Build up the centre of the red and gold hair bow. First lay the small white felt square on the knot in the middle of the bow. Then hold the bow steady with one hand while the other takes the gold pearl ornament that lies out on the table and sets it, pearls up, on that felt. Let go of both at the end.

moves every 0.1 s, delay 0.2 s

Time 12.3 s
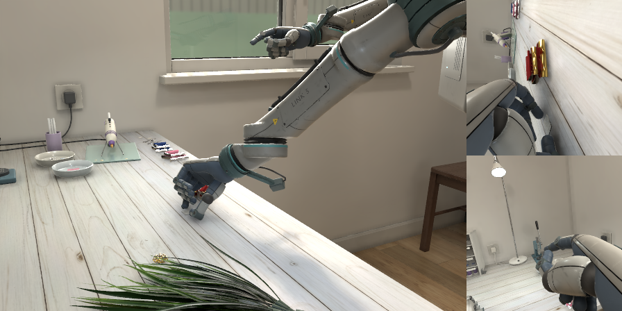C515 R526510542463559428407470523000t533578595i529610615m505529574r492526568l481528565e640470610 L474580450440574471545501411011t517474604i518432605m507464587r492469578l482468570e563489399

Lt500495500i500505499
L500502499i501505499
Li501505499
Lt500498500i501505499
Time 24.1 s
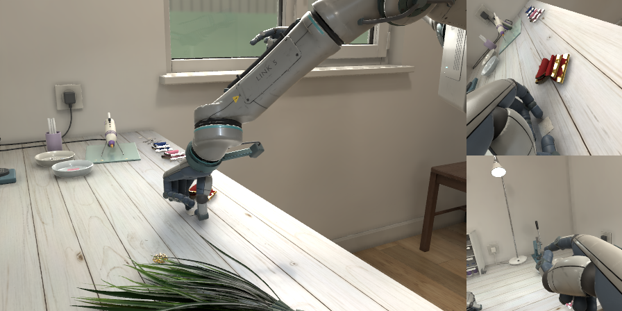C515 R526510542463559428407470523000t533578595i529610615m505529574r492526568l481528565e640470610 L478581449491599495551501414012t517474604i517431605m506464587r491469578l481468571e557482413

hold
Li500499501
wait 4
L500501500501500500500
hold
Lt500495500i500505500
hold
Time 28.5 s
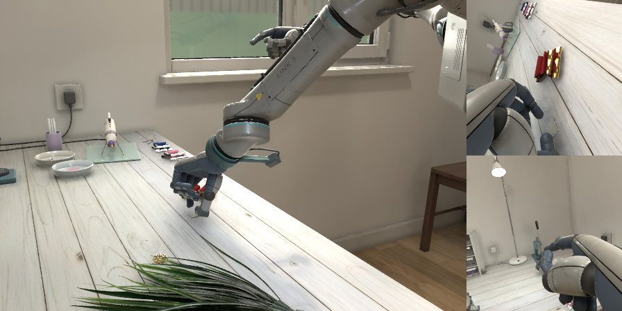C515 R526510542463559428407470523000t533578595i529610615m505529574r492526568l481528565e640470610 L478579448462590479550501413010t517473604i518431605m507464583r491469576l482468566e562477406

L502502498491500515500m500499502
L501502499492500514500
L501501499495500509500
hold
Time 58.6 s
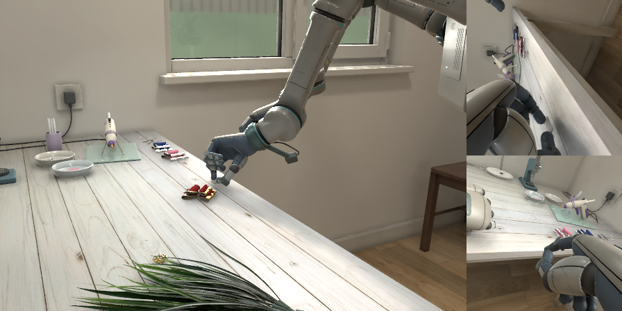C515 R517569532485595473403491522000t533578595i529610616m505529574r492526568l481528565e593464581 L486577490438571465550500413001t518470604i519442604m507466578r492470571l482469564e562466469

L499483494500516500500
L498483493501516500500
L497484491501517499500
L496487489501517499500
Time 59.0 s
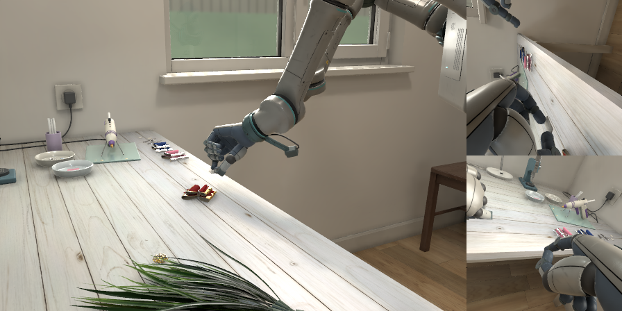C515 R517569532485595473403491522000t533578595i529610616m505529574r492526568l481528565e593464581 L485569488431570482526501404001t518470604i519442604m507466578r492470571l482469564e560460451

L495488487501518500500t499499499r500500498
R500500500 L496491487501516500500
L495496486500512500500e503525446
L494499487500510500500e503520466
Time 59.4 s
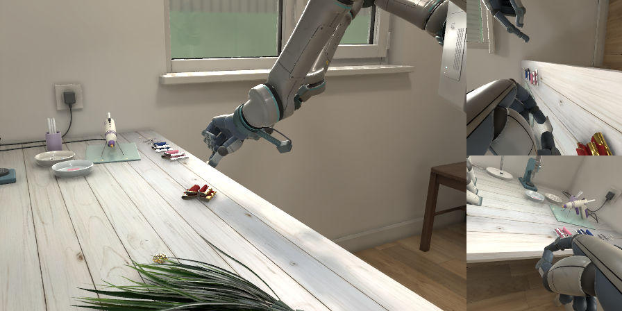C515 R517569532485595473403491522000t533578595i529610616m505529574r492526568l481528565e593464581 L484564484429571498504501400001t518470604i519442604m507466578r492470571l482469564e559462430

L494501488500510500500e501511486
L495507486500513500500e496501509
L496510485500515500500
L497509490500513499500
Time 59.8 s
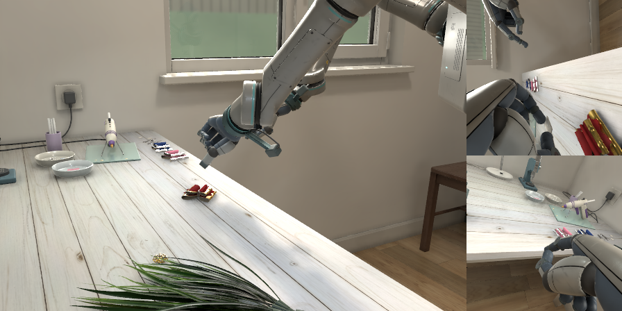C515 R517569532485595473403491523000t533578595i529610616m505529574r492526568l481528565e593464581 L481564479430570509488501401001t518470604i519442604m507466578r492470571l482469563e560470414

L498507493500509499500
L499504497500505500500
L500501499
hold
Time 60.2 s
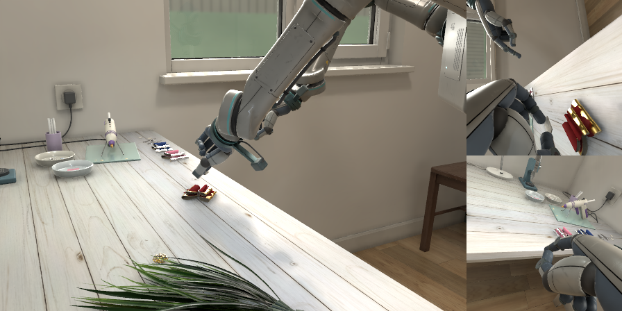C515 R517569532485595473403491522000t533578595i529610616m505529574r492526568l481528565e593464581 L480567475433571521471501404001t518470604i519442604m507466578r492470571l482469563e557470421

hold
L498504500499501498500
L497508500499503497500
L496510500499503496500
L497510500499503496500
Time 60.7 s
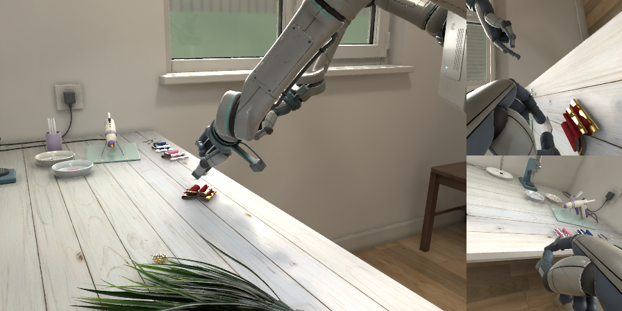C515 R517569532485595473403491522000t533578595i529610616m505529574r492526568l481528565e593464581 L480568475434572522469501405001t518470604i519442604m507466578r492470571l482469563e557471423

L498509500500502497500
L499508500
L499505500
L500504500
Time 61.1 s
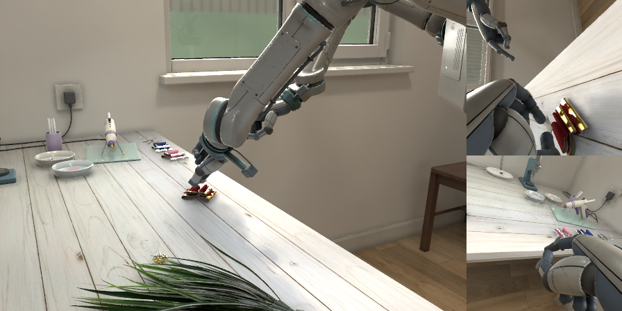C515 R517569532485595473403491523000t533578595i529610616m505529574r492526568l481528565e593464581 L479573475439576524465502406001t518470604i519442604m507466578r492470571l482469563e554475427

L500503500
hold
hold
hold
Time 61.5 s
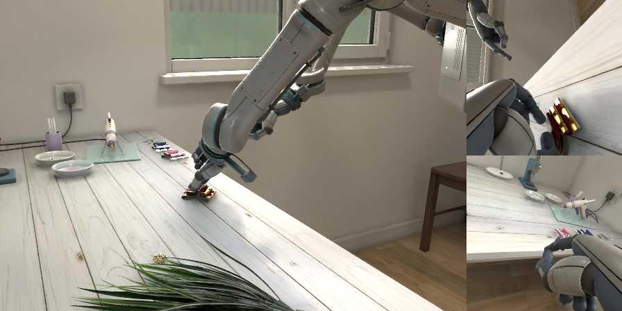C515 R517569532485595473403491522000t533578595i529610616m505529574r492526568l481528565e593464581 L478575475439576524465502406001t518470604i519442604m507466578r492470571l482469563e554477428

L500500500
L500501501t499500500r500500499
Lt499500500i500501500
Lt500501500i500499500r499500500
Lt500503501i499496501r499500500
Lt500506501i499494501r500500499
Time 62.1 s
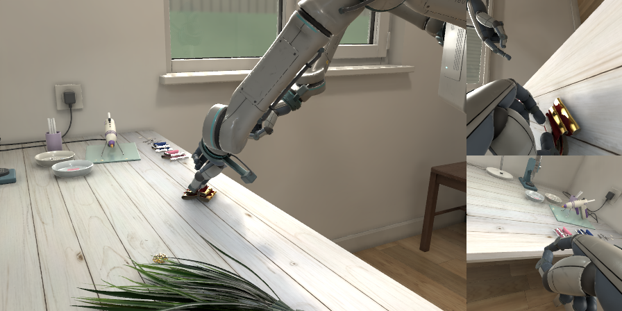C515 R517569532485595473403491522000t533578595i529610616m505529574r492526568l481528565e593464581 L478575475439576524465502406001t517470604i519442604m507466578r492470571l483469563e554477428

Lt500503500i499491501m500499503r500499503l500500502
Lt500500499m500499505l500500504
Lm500498507r500500504l500500505
Lm500499505r500499503
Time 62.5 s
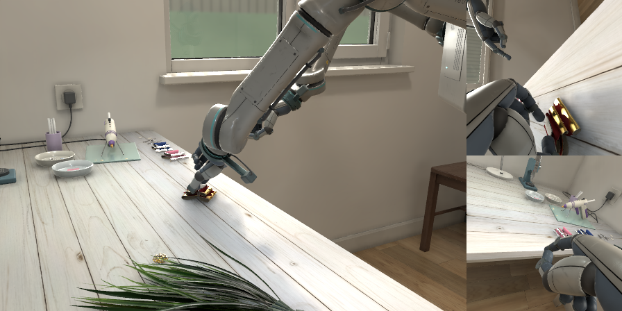C515 R517569532485595473403491522000t533578595i529610616m505529574r492526568l481528565e593464581 L478575475439576524465502406010t517475605i518434605m507466580r492470573l482469564e554477428

Lm500499503r500499503l500499502
Lm500499502l500499502
Ll500499502
Ll500499502
L500499500
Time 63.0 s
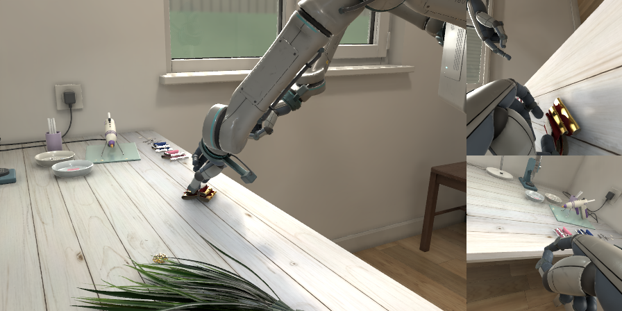C515 R517569532485595473403491522000t533578595i529610616m505529574r492526568l481528565e593464581 L478575475439576524465502406010t517473604i518432605m507464586r492468578l482468569e554477428

L500496500
L499491498
L499487491501494498500
L498486482501487495500
L496486471502481494500
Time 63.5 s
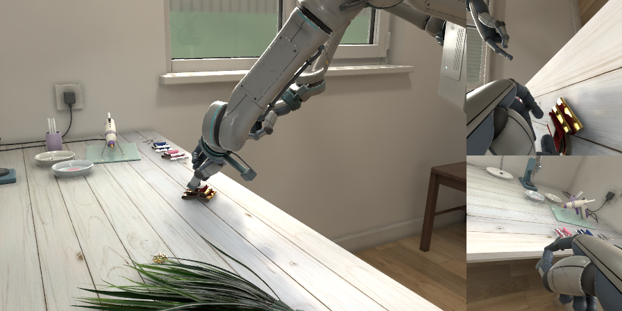C515 R517569532485595473403491522000t533578595i529610616m505529574r492526568l481528565e593464581 L478572474439576523466502406010t517473604i518432605m507464586r492468578l482468570e555474427

R499500498 L495488464503478493500e511486480
R496501491500501501500 L494492461503478493500
R491502482501502502500 L494494460503478493500
R486503470501503502500 L494496460503477493500
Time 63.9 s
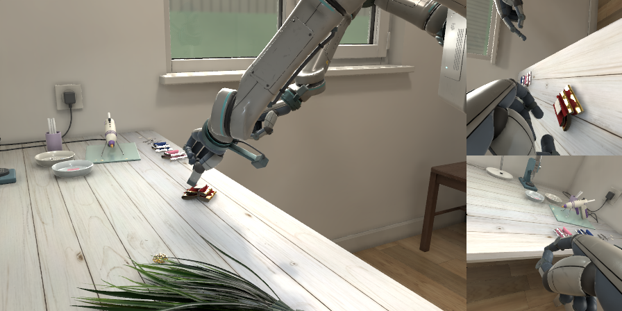C515 R516569531485595473403491523000t533578595i529610616m505529574r492526568l481528565e592465580 L477567460442581509496508400010t517473604i518432605m507464586r492468578l482468570e559468420

R484504461501504503500 L494498460502477493500
R486504456502504504500 L493500458502477493500e505495493
R488503455502504504500 L493500459503477493500e504497494
R491502454501505504500 L494501459503477493500e502498498
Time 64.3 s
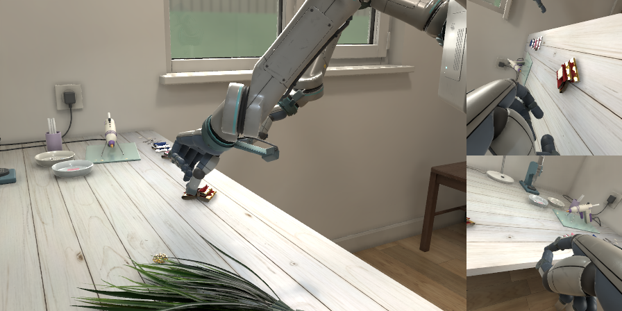C515 R511570520481595475404488527000t533578595i529610616m505529574r492526568l481528565e585467570 L475565444449586495527511404010t517473604i518432605m507464586r492468578l482468570e561465417

R494503454501505504500 L493502460502477493500e499500502
R496504455501504504500 L493504460502477493500
R499506453501504503500 L493506459503477493500
R502507454501504503500e494520465 L494509460503477493500
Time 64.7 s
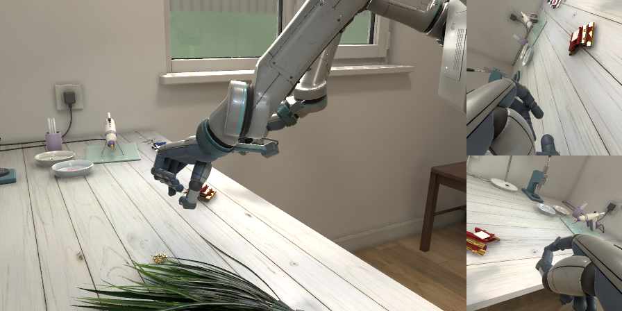C515 R507572500474594479407481533000t533578595i529610616m505529574r492526568l481528565e578471552 L472566426463591484559510420010t517473604i518432605m507464586r492468578l482468570e562464416

R504508457502504504500e494528474 L494511462502478493500
R505509465501504503500e495528481 L495511470501482494500
R504508476500503502500e497522487 L496510481501487496500
R502504488e498514494 L498506490
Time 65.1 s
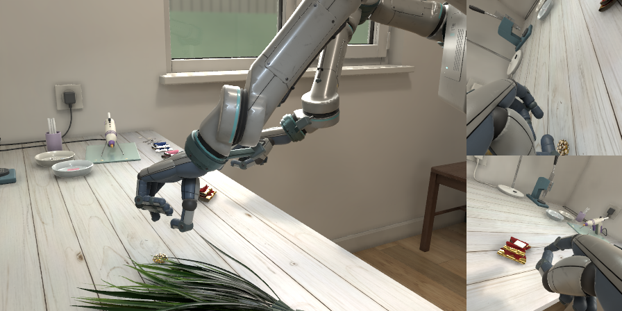C515 R507575480468593483411476538000t533578595i529610616m505529574r492526568l481528565e576480537 L470570407480596479584506446010t517473604i518432605m507464586r492468578l482468570e559468421

R501501497 L500502497500498500500
L500500500
hold
hold
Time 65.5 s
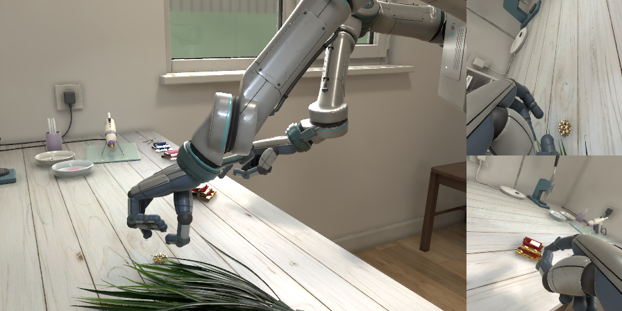C515 R508577473466593484412475540000t533578595i529610616m505529574r492526568l481528565e575486534 L469573402486597478590504457010t517473604i518432605m507464586r492468578l482468570e556471423

hold
R495503499
R490506498e498514499
R488509498501500500500e498520503
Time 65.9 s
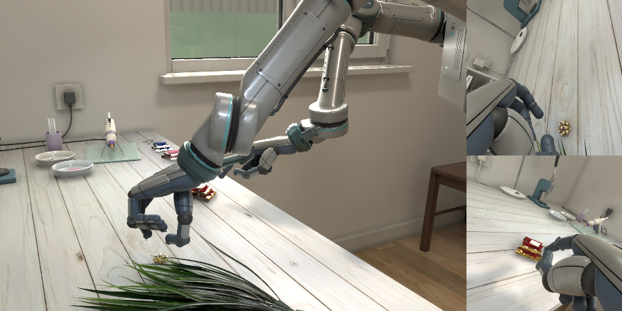C515 R507577473466592484412475540000t533578595i529610616m505529574r492526568l481528565e575486533 L469573402485596478590504457010t517473604i518432605m507464586r492468578l482468570e556471423

R489509499e498522504
R493508499500500501500e499517503
R496506500e499511502
R498505500e500508500
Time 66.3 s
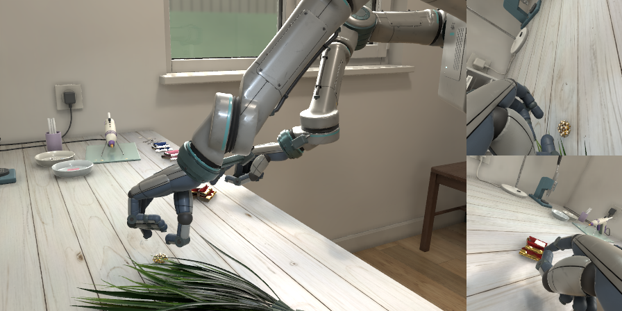C515 R503581472466593484412474540000t533578595i529610616m505529574r492526568l481528565e574493534 L469573402485596478590504456010t517473604i518432605m507464586r492468578l482468570e556471423

R499504500
R500502500
R500502500
hold
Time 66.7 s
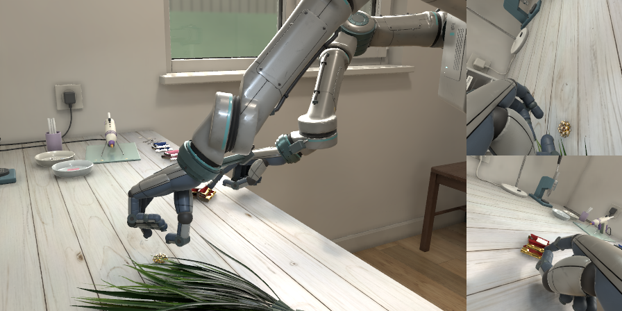C515 R502583472465592484412474540000t533578595i529610616m505529574r492526568l481528565e574497535 L469573402485596478590504456010t517473604i518432605m507464586r492468578l482468570e556471423

hold
hold
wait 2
R500501500
hold
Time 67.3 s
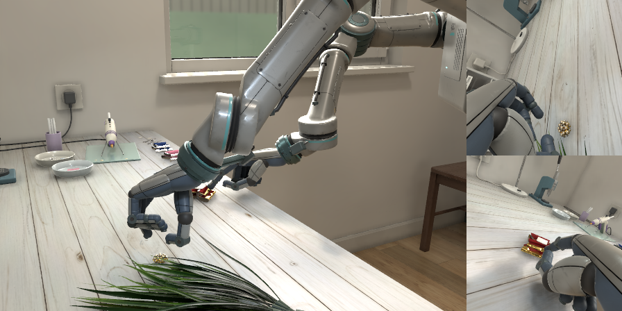C515 R502583472465592484412473540000t533578595i529610616m505529574r492526568l481528565e574497534 L469573402485596478590504456010t517473604i518432605m507464586r492468578l482468570e556471423

R500501500
Ri501500500
hold
hold
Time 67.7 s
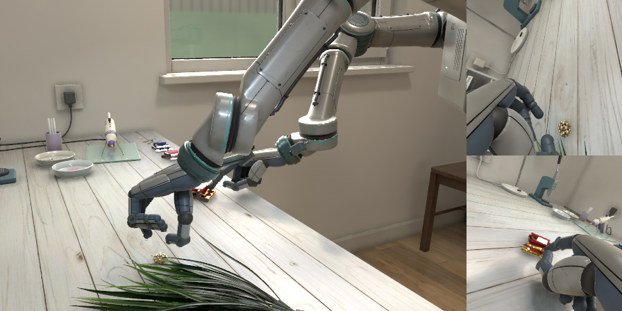C515 R502583472465592484412473540000t533578595i529610616m505529574r492526568l481528565e574497534 L469573402485596478590504456010t517473604i518432605m507464586r492468578l482468570e556471423

hold
hold
R500501500i499500500
R500502500
hold
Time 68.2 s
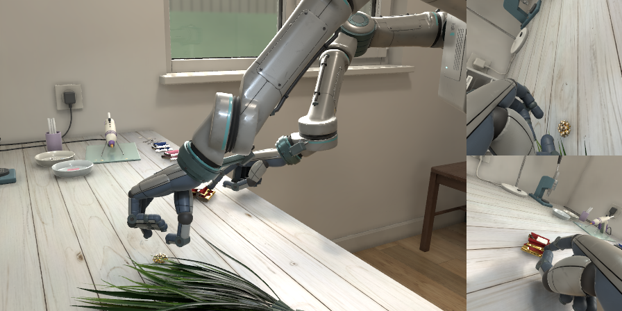C515 R502583472465592484412473540000t533578595i530610615m505529574r492526568l481528565e574497534 L469573402485596478590504456010t517473604i518432605m507464586r492468578l482468570e556471423

Ri499499501
hold
hold
Ri499500500
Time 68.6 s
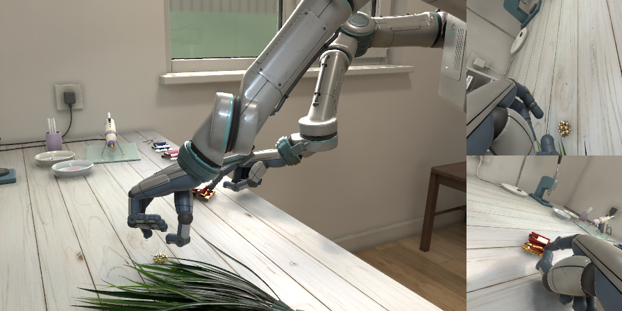C515 R502583472465592484412473540000t533578595i529611615m505529574r492526568l481528565e574497534 L469573402485596478590504456010t517473604i518432605m507464586r492468578l482468570e556471423

Ri499501500
hold
hold
R500500500i500498501
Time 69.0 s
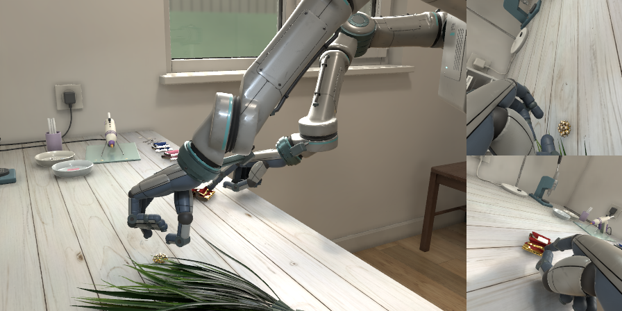C515 R502584472465592484412473540000t533578595i529612615m505529574r492526568l481528565e574498534 L469573402485596478590504456010t517473604i518432605m507464586r492468578l482468570e556471423

Ri500497501
Ri500498500 L501503501501498499500
Ri500498500 L501508501502495498500
Ri500500499 L501511502503494498500
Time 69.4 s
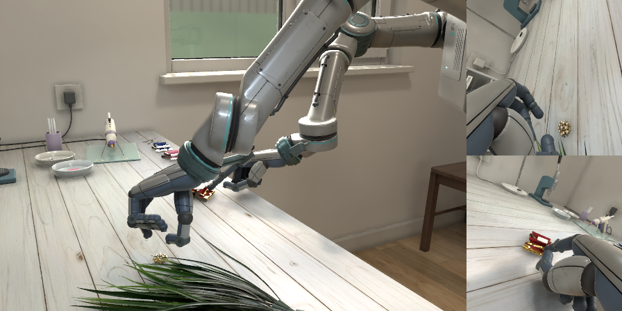C515 R502584472465592484412473540000t533578595i529612616m505529574r492526568l481528565e574498534 L469573402486597478590504457010t517473604i518432605m507464586r492468578l482468570e556471423

Ri500498500 L501512502503494499500
L501511502502496500500
L501511500
Ri500498501 L500508500
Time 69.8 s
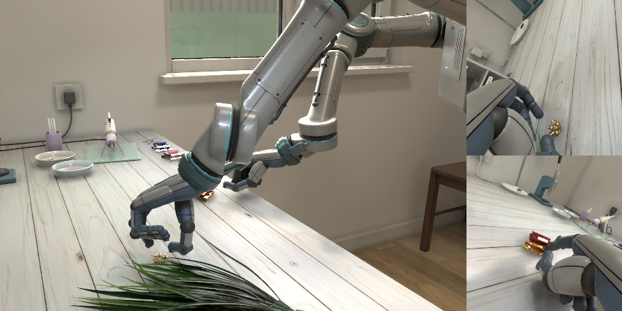C515 R502584472465592484412474540000t533578595i529610615m505529574r492526568l481528565e574498534 L470578403490598481594503465010t517473604i518432605m507464586r492468578l482468570e555474425

L500506500
L500504500
Ri499498501 L500502500
L500502500
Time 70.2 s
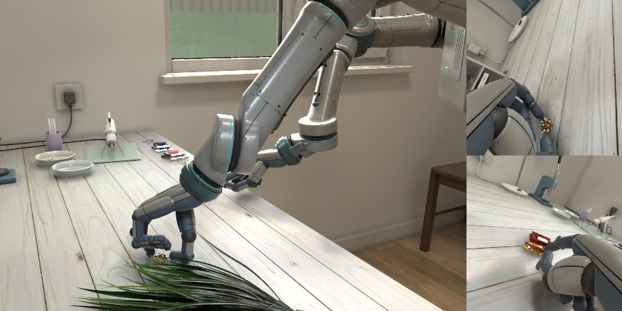C515 R502584472465592484412474540000t533578595i529609615m505529574r492526568l481528565e574498534 L470581403490598481594503465010t517473604i518432605m507464586r492468578l482468570e555476424

Ri499498501
hold
Ri500500501
Li499500501
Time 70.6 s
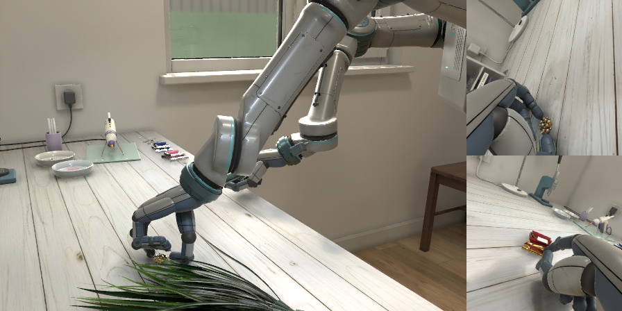C515 R503583472465592484412473540000t533578595i528608616m505529574r492526568l481528565e574497534 L470581403489598481594504465010t517473604i518432605m507464586r492468578l482468570e555477424

Ri500502500
hold
Ri500502499
Ri500498501
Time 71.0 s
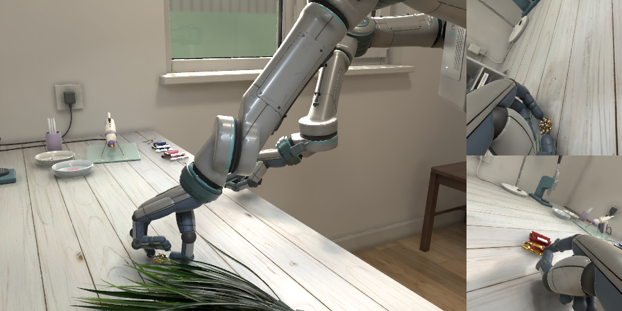C515 R503583472465592484412473540000t533578595i529610616m505529574r492526568l481528565e574497534 L470581403489598482594504465010t517473604i517432605m507464586r492468578l482468570e555477424

hold
Ri500498500
Ri500497501 L500502499500500499500
Ri500503498
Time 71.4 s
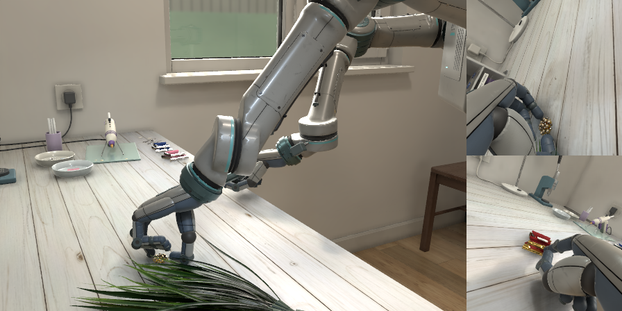C515 R503583472465592484412473540000t533578595i529609617m505529574r492526568l481528565e574498534 L470581403489598482594504465010t517473604i517432605m507464586r492468578l482468570e555477424

Ri500503498 Li499499501
hold
hold
Ri500499500
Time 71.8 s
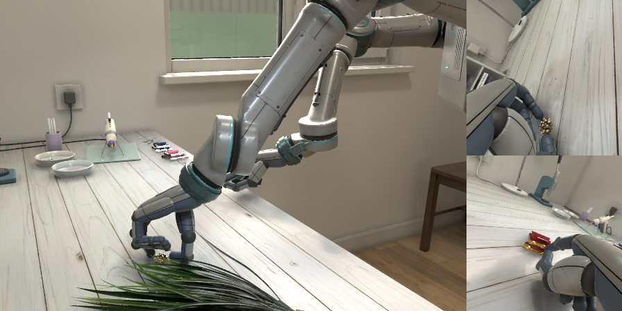C515 R503584472465592484412474540000t533578595i529611615m505529574r492526568l481528565e574498534 L470581403490598482594503465010t517473604i518432605m507464586r492468578l482468570e554477424

Ri500499501
Li499498501
hold
hold
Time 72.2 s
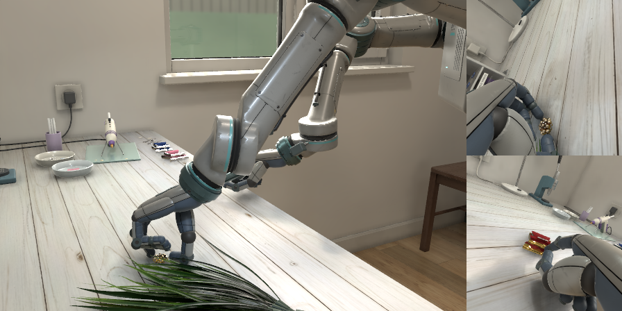C515 R503584472465592484412474540000t533578595i529611615m505529574r492526568l481528565e574498534 L470581403490598482594503465010t517473604i518432605m507464586r492468578l482468570e554477424

R501499499
R502497499
R501496499501501500500
R499495499502502501500e500503499
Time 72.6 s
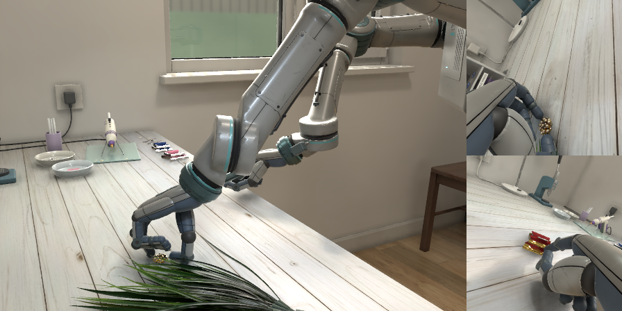C515 R503583472465592484412474540000t533578595i529610616m505529574r492526568l481528565e574497534 L470581403490598482594503465010t517473604i517432605m507464586r492468578l482468570e554477424

R497495498503503502500e501504497
R497496499504503502500e501504494
R498497499504503501500e501503493
R499498499502502501500 Li499498501
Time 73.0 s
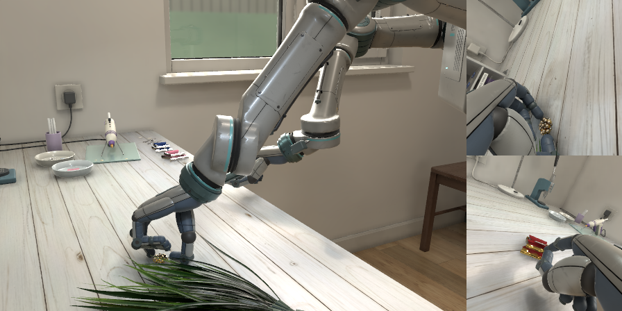C515 R502581472463592488414471542000t533578595i529610616m505529574r492526568l481528565e574498533 L470581403490598482594503465010t517473604i517432605m507464586r492468578l482468570e555477424

R499499499501501501500
hold
hold
hold
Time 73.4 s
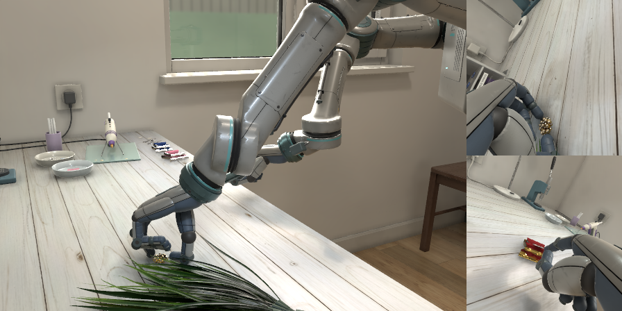C515 R502580472461592492416468543000t533578595i529610616m505529574r492526568l481528565e574498531 L470581403490598482594503465010t517473604i517432605m507464586r492468578l482468570e555477424

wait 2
R496500498e500508502
R492499496e501510502
R489499496e501511498 L500502500i499498501
R490500496e501510496
R493502498
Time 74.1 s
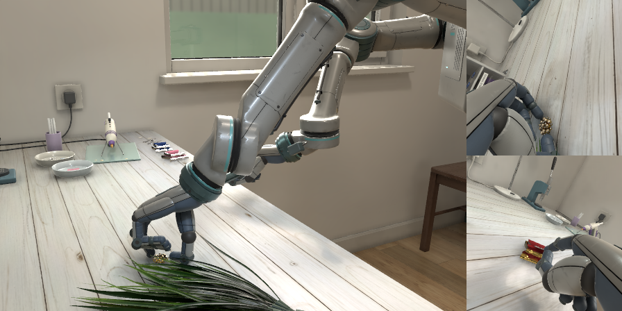C515 R500580471461592492416468543000t533578595i529610616m505529574r492526568l481528565e575501532 L470581403490598482594503465010t517473604i517432605m507464586r492468578l482468570e554477424

R496502499
R498503500
R499504500
hold
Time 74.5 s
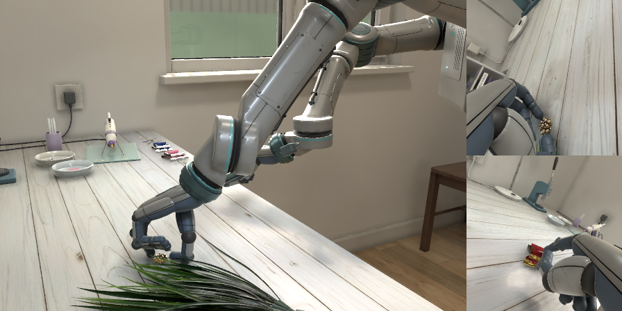C515 R497580470461592492416468543000t533578595i529610616m505529574r492526568l481528565e575504530 L470581403490598482594503465010t517473604i517432605m507464586r492468578l482468570e554477424

R499502500
R499502500
hold
hold
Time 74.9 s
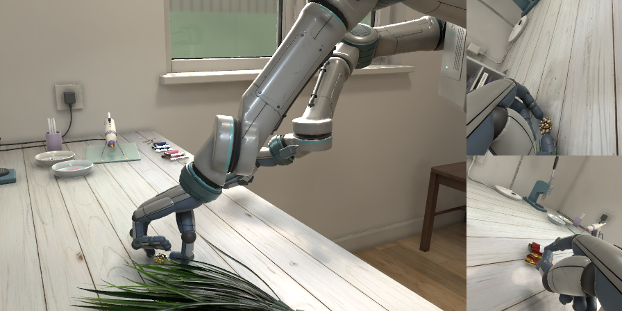C515 R497581470461592492416468543000t533578595i529610616m505529574r492526568l481528565e575505530 L470581403490598482594503465010t517473604i517432605m507464586r492468578l482468570e554477424

hold
hold
hold
hold
hold
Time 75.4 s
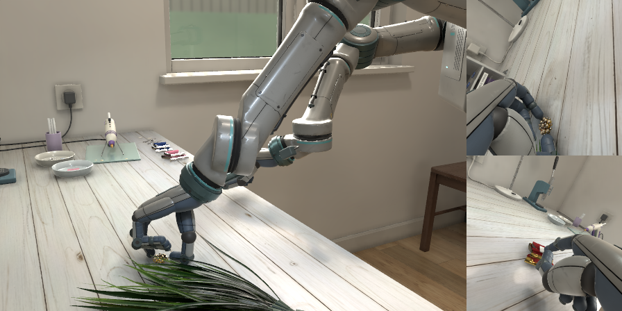C515 R497581470461592492416468543000t533578595i529611616m505529574r492526568l481528565e575505530 L470581403490598482594503465010t517473604i517432605m507464586r492468578l482468570e554477424

hold
R499501500
hold
R498502500
R497502501
Ri500499500
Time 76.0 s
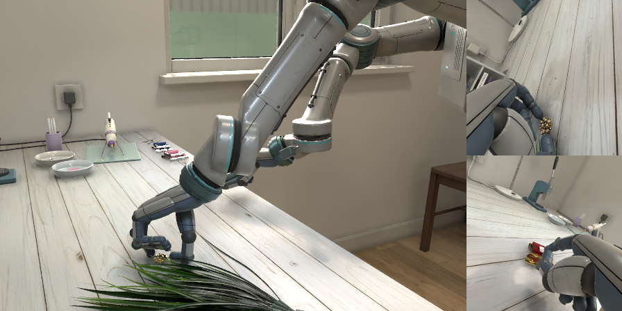C515 R497581470461592492416468543000t533578595i529611616m505529574r492526568l481528565e575505530 L470581403490598482594503465010t517473604i517432605m507464586r492468578l482468570e554477424

R498501501
R498501501
R498501501
R498501501
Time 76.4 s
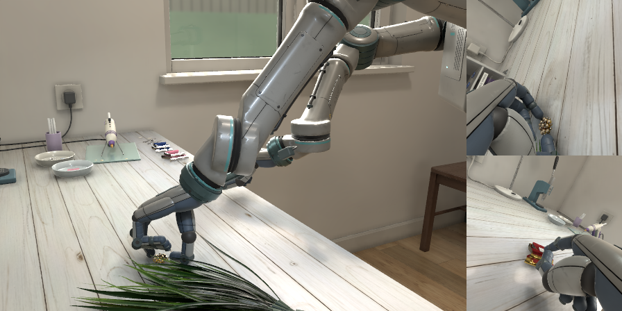C515 R496581470461592492416468543000t533578595i529610615m505529574r492526568l481528565e575505530 L470581403490598482594503465010t517473604i517432605m507464586r492468578l482468570e554477424

hold
hold
hold
hold
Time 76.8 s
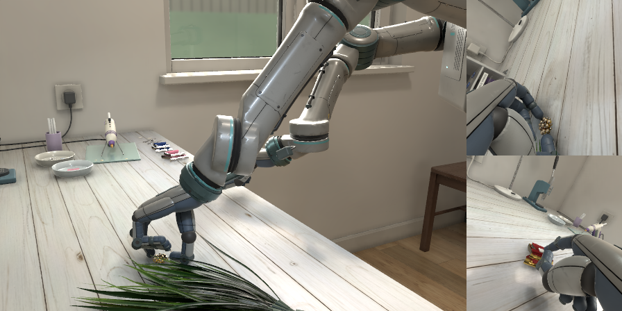C515 R496581471461592492416468543000t533578595i529610615m505529574r492526568l481528565e575505530 L470581403490598482594503465010t517473604i517432605m507464586r492468578l482468570e554477424

R500500500
R500498499500500499500
R501497498
R502498497
R504499496 Li499498502
R504500496
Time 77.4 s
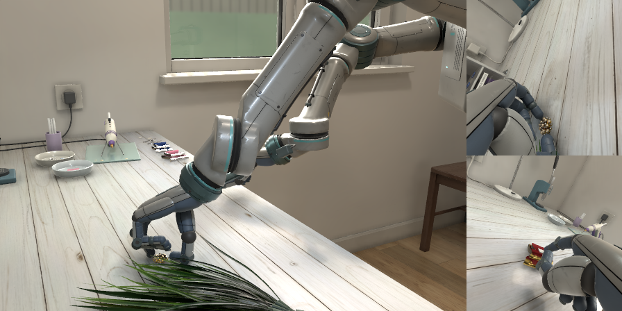C515 R496581470462592492416468543000t533578595i529610616m505529574r492526568l481528565e575505530 L470581403490598482594503465010t517473604i517432605m507464586r492468578l482468570e554477424

R503501497
R501502499
R500503500
R500503500
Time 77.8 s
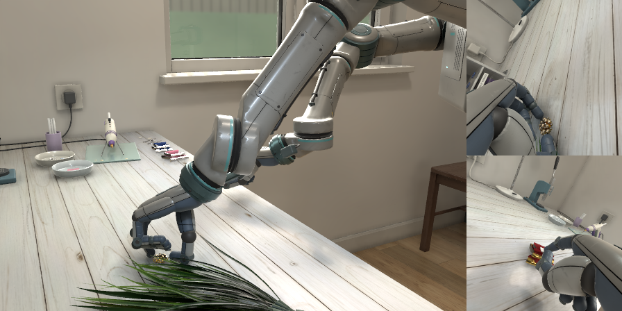C515 R498581469462592492415468543000t533578595i529610616m505529574r492526568l481528565e575504529 L470581403490598482594503465010t517473604i517432606m507464586r492468578l482468570e554477424

hold
R499502500
Li499498500
hold
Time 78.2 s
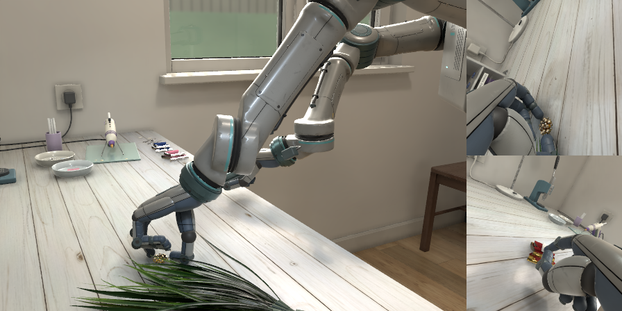C515 R498581469462592492415468543000t533578595i529610616m505529574r492526568l481528565e575505529 L470581403490598482594503465010t517473604i517432606m507464586r492468578l482468570e554477424

hold
hold
hold
R499500500
